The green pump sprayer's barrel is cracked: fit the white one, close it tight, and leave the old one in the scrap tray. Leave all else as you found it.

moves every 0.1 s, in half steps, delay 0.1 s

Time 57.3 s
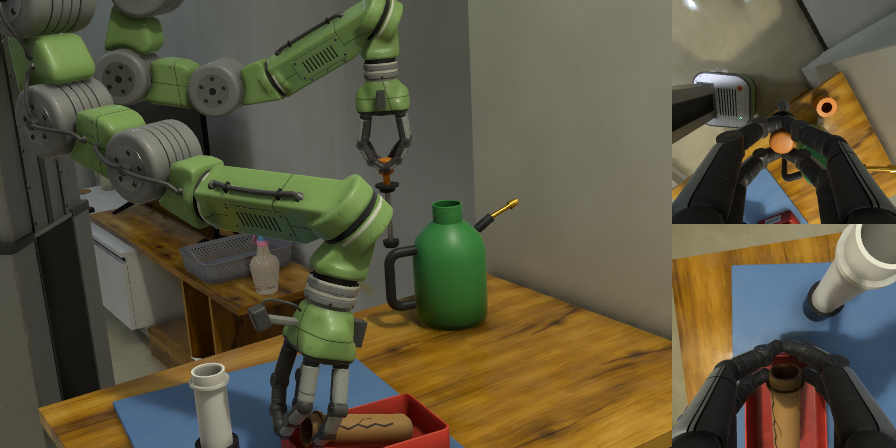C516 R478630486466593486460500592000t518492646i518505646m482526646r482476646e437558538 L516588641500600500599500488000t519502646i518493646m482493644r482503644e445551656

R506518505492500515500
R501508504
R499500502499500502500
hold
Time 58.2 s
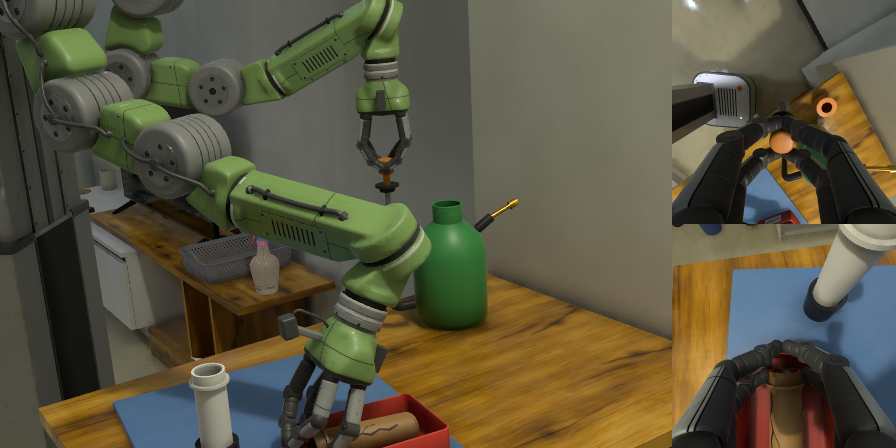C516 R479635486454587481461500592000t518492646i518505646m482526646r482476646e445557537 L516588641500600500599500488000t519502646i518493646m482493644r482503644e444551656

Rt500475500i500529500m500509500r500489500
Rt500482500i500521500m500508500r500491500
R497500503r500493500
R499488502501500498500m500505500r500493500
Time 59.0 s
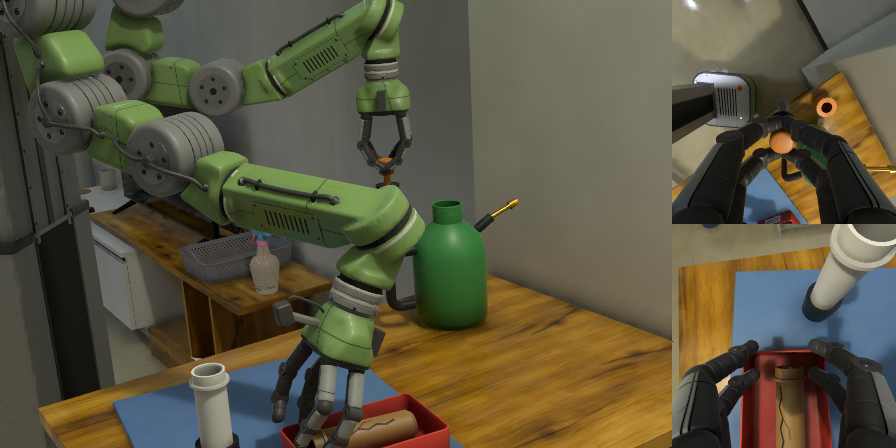C516 R480628487459589483460499592055t518464647i518535647m482537646r482463646e441556538 L516588641500600500599500488000t519502646i518493646m482493644r482503644e445551656

R487384506511500474500
R462396507514500471500r500501500
R429418508516500468500
R405448510514500471500
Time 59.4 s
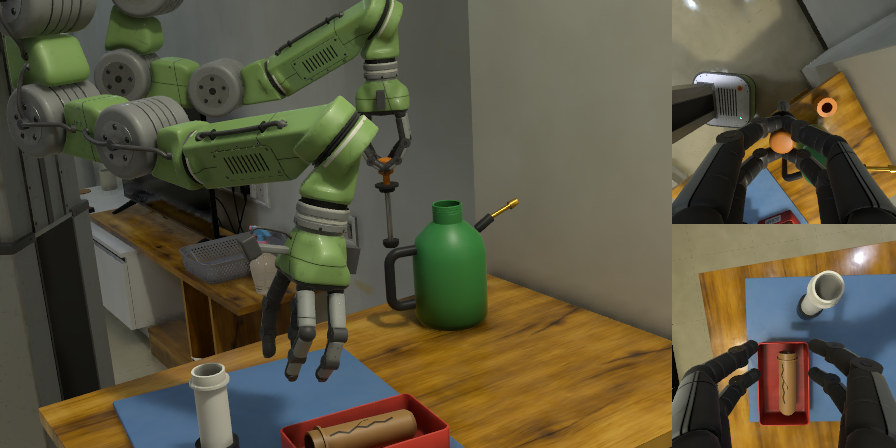C516 R477606488477597489460501592055t518464647i518535647m482537646r482464646e430550541 L516588641500600500599500488000t519502646i518493646m482493644r482503644e444551656

R393476513513502473500
R402494513511502480500
R426500510509500487500
R456502505504500493500
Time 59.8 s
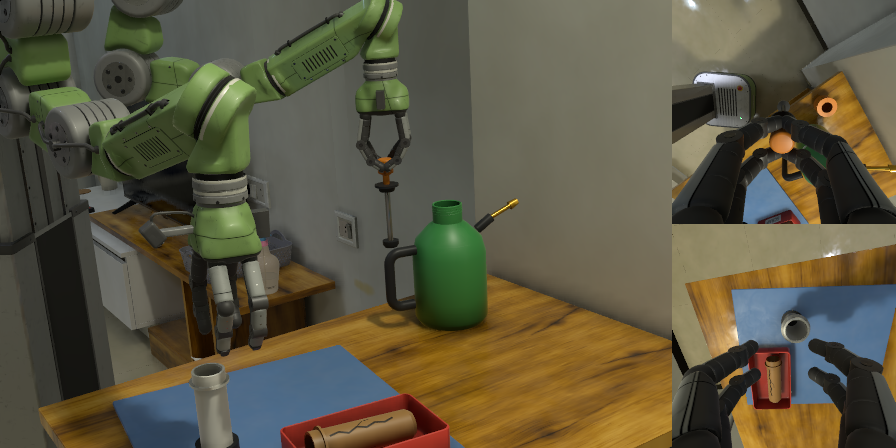C516 R458599490497600498461501592055t518464647i518535647m482536646r482464647e412551549 L516588641500600500599500488000t519502646i518493646m482493644r482503644e445551656

hold
R494502502
Re507532489
hold
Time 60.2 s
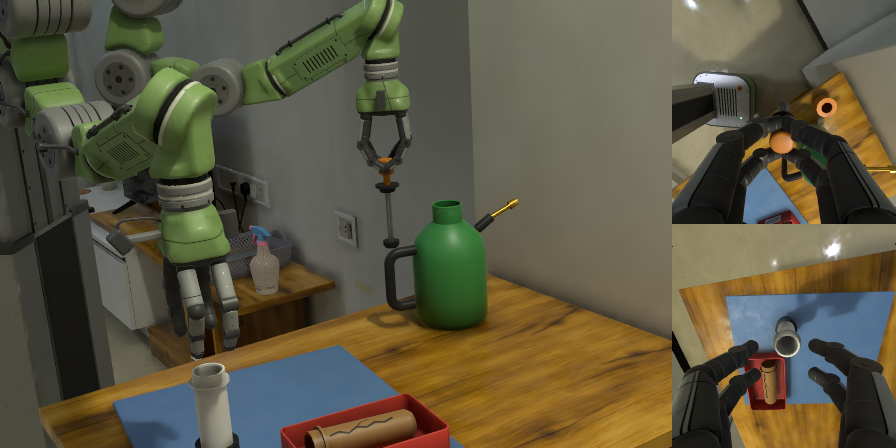C516 R453600490500600500460500592055t518464647i518535647m482536646r482464647e408552552 L516588641500600500599500488000t519502646i518493646m482493644r482503644e445551656

R496498501
Re507532489
R496498499
hold
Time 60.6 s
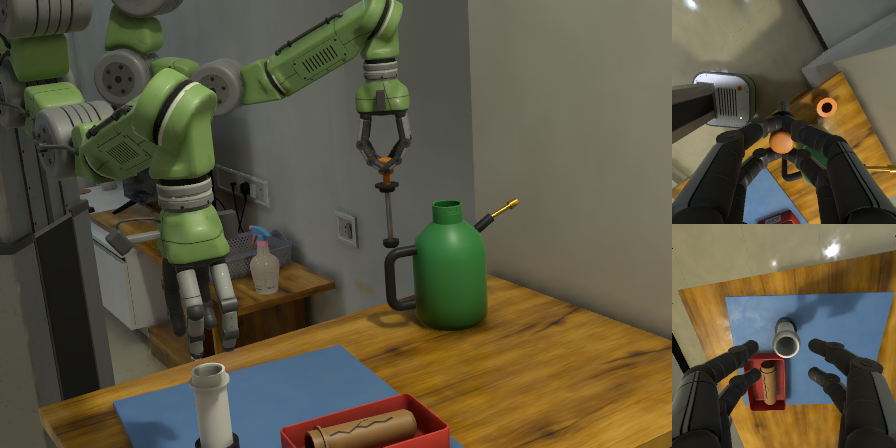C516 R453600490500600500460500592055t518464647i518535647m482536646r482464647e408552552 L516588641500600500599500488000t519502646i518493646m482493644r482503644e445551656

R498500501
hold
hold
R499514504t500503500i500497500m500497500r500503500
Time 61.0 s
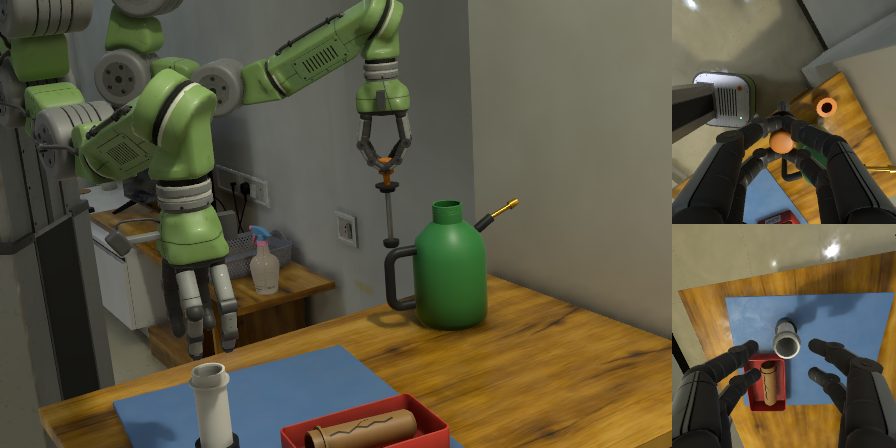C516 R453600490500600500461500592055t518464647i518535647m482536646r482464647e408552552 L516588641500600500599500488000t519502646i518493646m482493644r482503644e445551656

R500530506t500505500i500495500m500495500r500505500
R500542506t500505500i500495500r500505500
R499540502t500506500i500495500m500495500r500505500
R499536502t500506500i500495500m500495500r500505500
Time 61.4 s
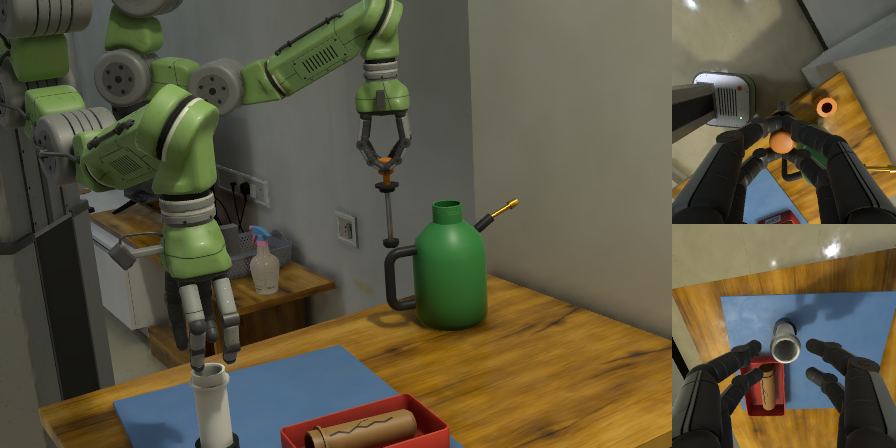C516 R453605491500600500461500592047t518468647i518532647m482533646r482467647e408555552 L516588641500600500599500488000t519502646i518493646m482493644r482503644e445551656

R497528503t500506500i500495500m500495500r500505500
R497516503t500506500i500494500m500495500r500505500
Rt500506500i500494500m500495500r500505500e501516498 Le502498499
R498498501t500506500i500494500m500495500r500505500
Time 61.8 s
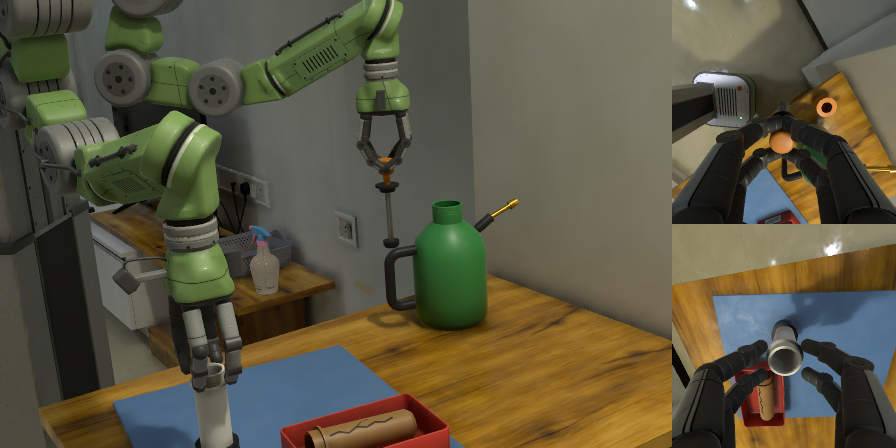C516 R453611491500600500460500592035t518476647i518526647m482528646r482473647e408558553 L516588641500600500599500488000t519502646i518493646m482493644r482503644e445551656

Rt500506500i500494500m500495500r500505500
Rt500506500i500494500m500495500r500505500
Rt500506500i500494500m500495500r500505500
Rt500506500i500494500m500495500r500505500
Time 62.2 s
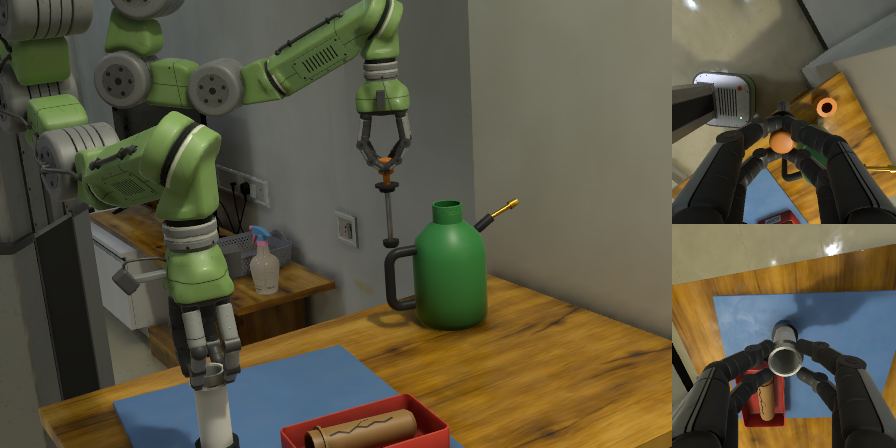C516 R453611491500600500461500592020t518483647i518519647m482522646r482478647e408560553 L516588641500600500599500488000t519502646i518493646m482493644r482503644e445550656

Rt500501500i500499500m500501500r500505500
Rt500502499i500498499m500499500r500501500
Rt500509496i500488495m500489496r500510496
Rt500516493i500478490m500478491r500519491
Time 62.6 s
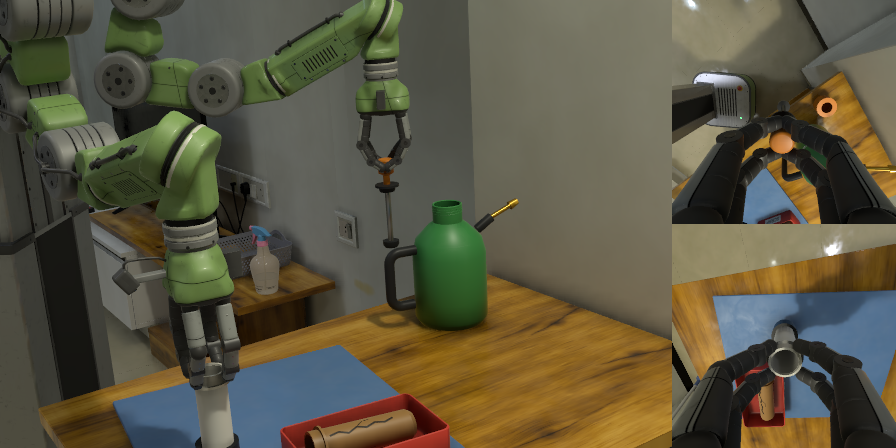C516 R453611491500600500461500592017t519485647i518518647m482521647r482482647e408560553 L516588641500600500599500488000t519502646i518493646m482493644r482503644e445550656

Rt500520490i500472486m500472487r500526487
Rt500516493i500477490m500477491r500521491
Rt499512495i500481493m500482494r500517494
Rm500483494
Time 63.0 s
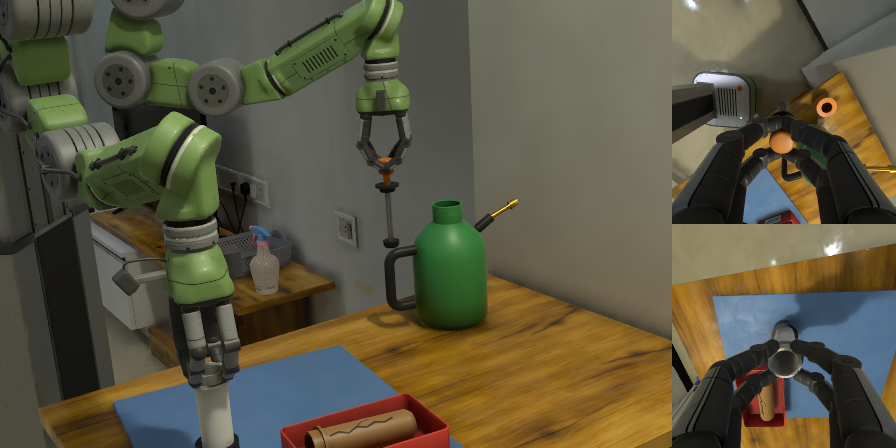C516 R453611491500600500461500592011t519488646i518515646m482518646r482484646e408560553 L516588641500600500599500488000t519502646i518493646m482493644r482503644e445550656

R501498502r500517493
hold
hold
hold
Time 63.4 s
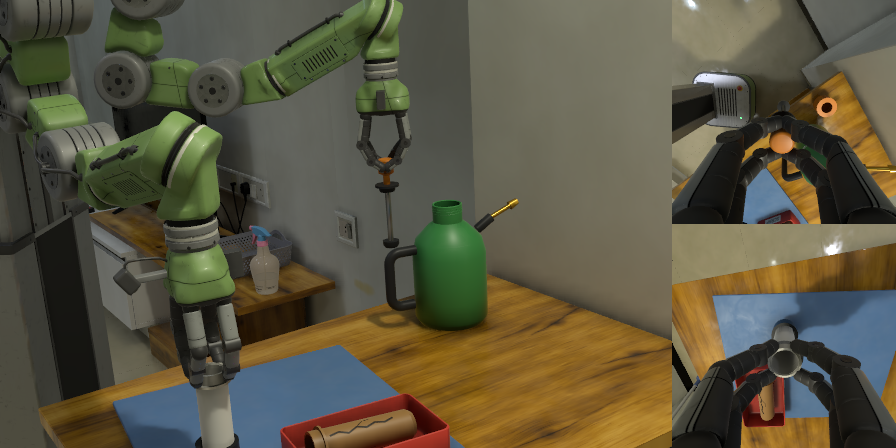C516 R453611491500600500461500592011t519487646i518515646m482518646r482484646e408560553 L516588641500600500599500488000t519502646i518493646m482493644r482503644e445550656

R498482501
R498462501
R498440501e506480492
R501426502e509480489
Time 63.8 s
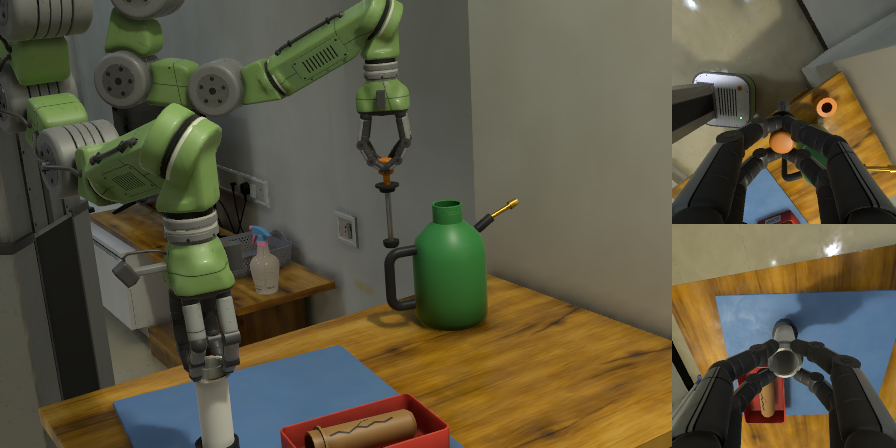C516 R453608491500600500461500592011t519487646i518515646m482518646r482484646e408558552 L516588641500600500599500488000t519502646i518493646m482493644r482503644e445550656

R512418507t499514494i500480491m500481492r500518492e514478485
R527420515t499515493i500478490m500478491r500521491e521476481
R556434527t499517492i500475488m500476489r500523489e530478483
R582454538t499518491i500474487m500475488r500524488
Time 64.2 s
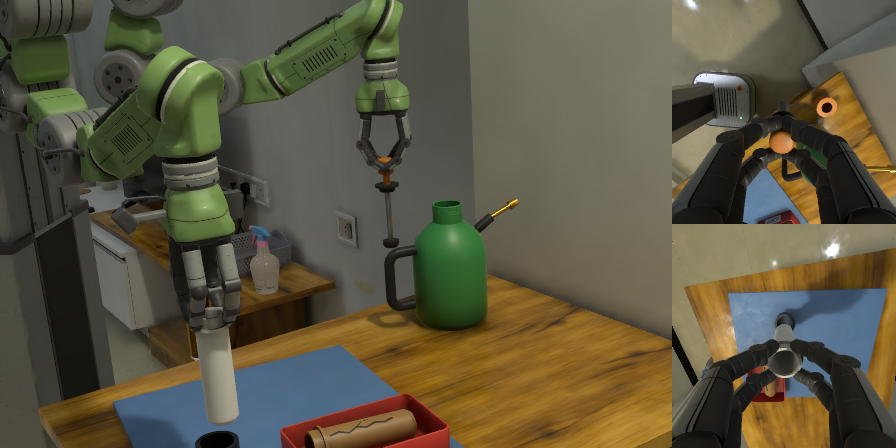C516 R456592492500600499461501592011t519488646i518515646m482518646r482484646e410554550 L516588641500600500599500488000t519502646i518493646m482493644r482503644e445550656

R597466544r500524489
R598470548
R596472549
R597472546
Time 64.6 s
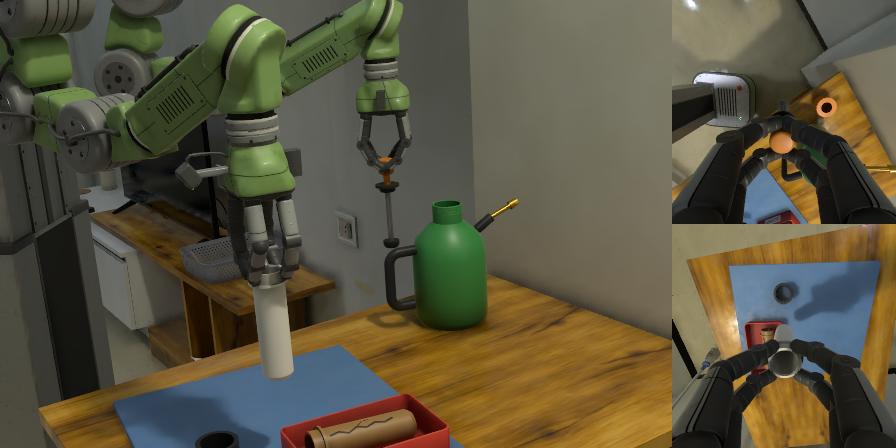C516 R474584501499600500461500592011t519488646i518515646m482517646r482484646e419549547 L516588641500600500599500488000t519502646i518493646m482493644r482503644e445550656

R597470546
R597472546e565466493
R596472549
R594470549
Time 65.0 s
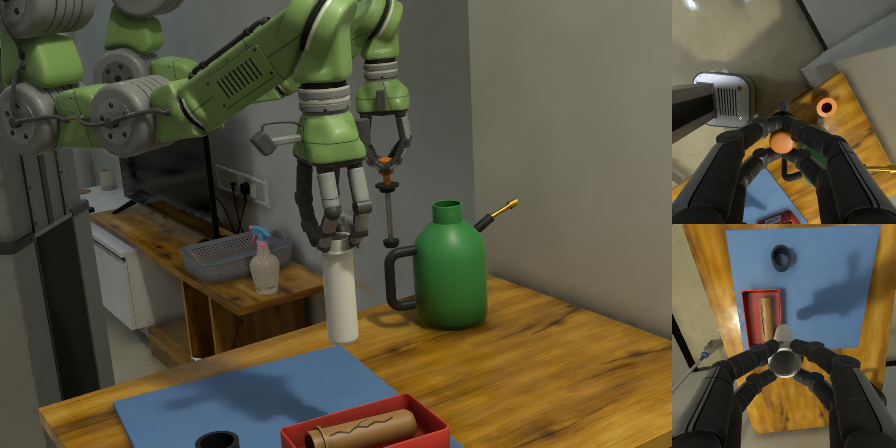C516 R495579510499600500461500592011t519488646i518515646m482517646r482484646e432543546 L516588641500600500599500488000t519502646i518493646m482493644r482503644e444550656

R590472557501500498500
R584470565
R577470575
R566468583
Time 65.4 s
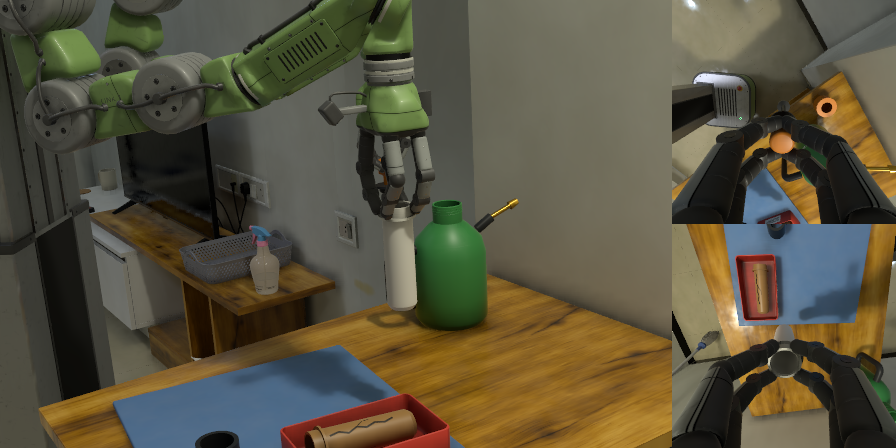C516 R514573522499600500460499592011t519488646i518515646m482517646r482484646e446537547 L516588641500600500599500488000t519502646i518493646m482493644r482503644e444550656

R555470592
R544470598
R533470603
R523470606
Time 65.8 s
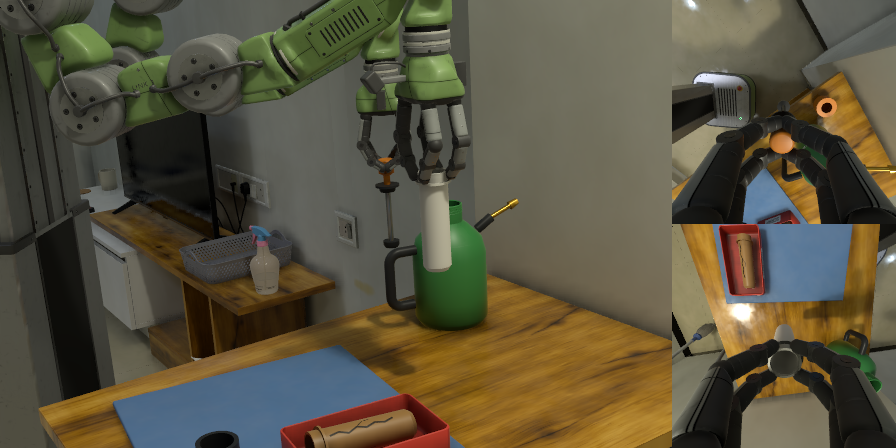C516 R526568540500600500460500592011t519488646i518515646m482517646r482484646e455533554 L516588641500600500599500488000t519502646i518493646m482493644r482503644e444550656

R517472608
R515474608
R515478608
R516480610
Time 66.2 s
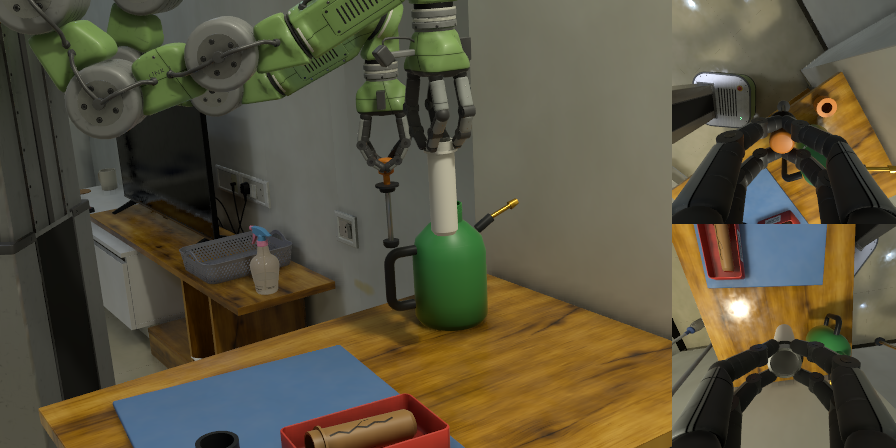C516 R531562562500600500461500592011t519488646i518515646m482517646r482484646e459527564 L516588641500600500599500488000t519502646i518493646m482493644r482503644e444550656

R514486611
R514490609
R512494605
R512496597
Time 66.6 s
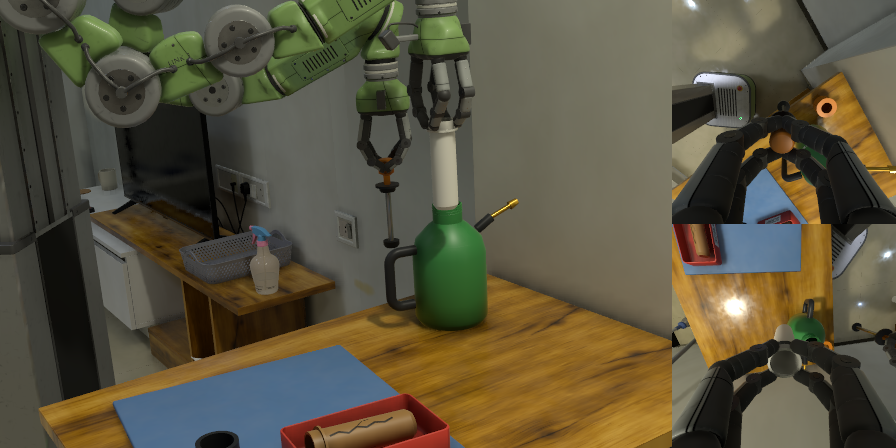C516 R535559585500600500460500592011t519488646i518515646m482517646r482484646e463525575 L516588641500600500599500488000t519502646i518493646m482493644r482503644e444550656

R508500577
R505500551
R501500523
hold
